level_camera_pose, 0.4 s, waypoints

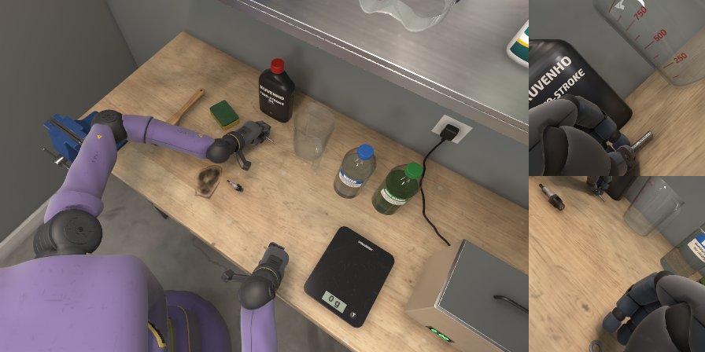R 9 853 173, 0 100 1, 46 -1 89, 19, tips 16 23 105, 26 57 107, 7 57 107. L -20 883 588, 28 89 35, -55 45 -70, 0, tips 28 -46 100, 26 -62 108, 7 -62 108. Camera 891, -1 89 45, 100 1 0
R502713293500600501546499589019t500500500i500500500m500500500 L495721397528589535445545430000t500500500i500500500m500500500

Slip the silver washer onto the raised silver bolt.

R501718295500600501546499589019m500499500 L495722397528590535443544430001t501489493i500508499m500508499
